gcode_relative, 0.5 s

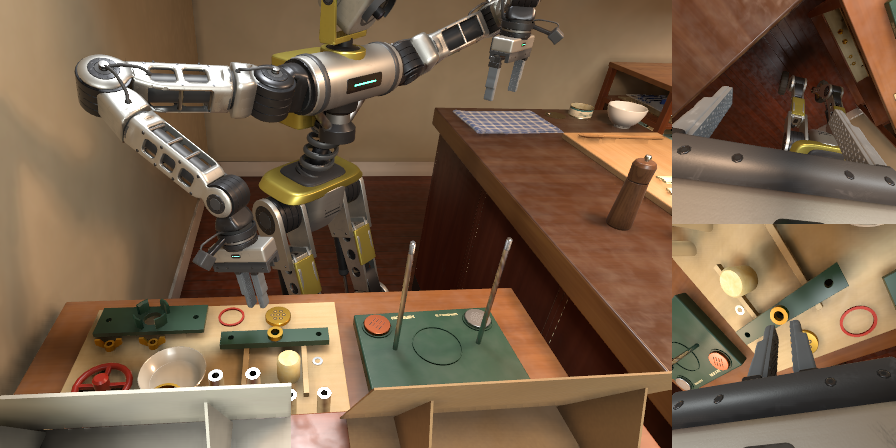R 244 -421 121, 26 5 -96, -86 -44 -26, 15. L 318 256 411, 0 0 -100, 0 -100 0, 110. Base. Camera 775 -802 703, -57 63 -54, 72 69 5

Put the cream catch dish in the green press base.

T1 G91 G1 X-57.3 Y-92.0 Z-18.8 A4.6 B-4.5 C-10.4 S15.2
